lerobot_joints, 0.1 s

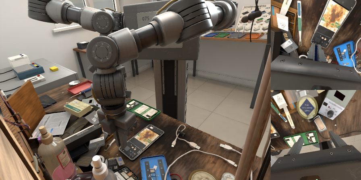R joints 109 19 -107 136 -70 6 49, 370 -140 92, 0 0 -100, -41 -91 0, 88. L joints 97 -11 -113 53 -74 20 142, 601 -9 43, 0 0 -100, 22 98 0, 8. Torso joints 616. Base. Camera 912 215 425, -80 -39 -47, -38 92 -11
{"right_j1.pos": 109.3, "right_j2.pos": 19.4, "right_j3.pos": -106.8, "right_j4.pos": 135.7, "right_j5.pos": -70.0, "right_j6.pos": 5.5, "right_j7.pos": 48.6, "right_grip.pos": 80, "left_j1.pos": 96.8, "left_j2.pos": -10.7, "left_j3.pos": -112.9, "left_j4.pos": 52.5, "left_j5.pos": -74.3, "left_j6.pos": 19.7, "left_j7.pos": 141.9, "left_grip.pos": 8, "t1.pos": 615.6, "forward.pos": 0.0, "left.pos": 0.0, "turn_left.pos": 0.0}

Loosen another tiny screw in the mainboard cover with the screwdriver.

{"right_j1.pos": 109.3, "right_j2.pos": 19.4, "right_j3.pos": -106.8, "right_j4.pos": 135.5, "right_j5.pos": -70.0, "right_j6.pos": 5.6, "right_j7.pos": 48.5, "right_grip.pos": 80, "left_j1.pos": 96.6, "left_j2.pos": -10.8, "left_j3.pos": -112.9, "left_j4.pos": 52.3, "left_j5.pos": -74.4, "left_j6.pos": 19.9, "left_j7.pos": 142.0, "left_grip.pos": 0, "t1.pos": 615.3, "forward.pos": 0.0, "left.pos": 0.0, "turn_left.pos": 0.0}
